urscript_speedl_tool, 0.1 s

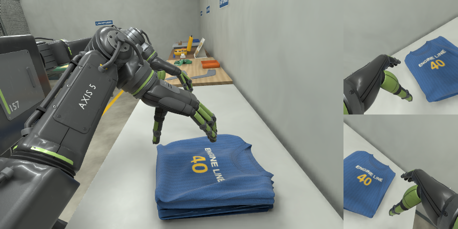R 7 223 377, 6 100 7, 100 -6 6, 96, tips 15 -12 123, 21 105 124, 4 106 126, -13 107 122, -28 104 102. L -13 227 658, 6 100 -5, -99 5 -9, 96, tips 15 12 123, 21 -104 125, 4 -106 125, -12 -107 122, -28 -103 103. Base. Camera 503, -3 41 91, 100 8 0

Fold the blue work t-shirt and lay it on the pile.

halt
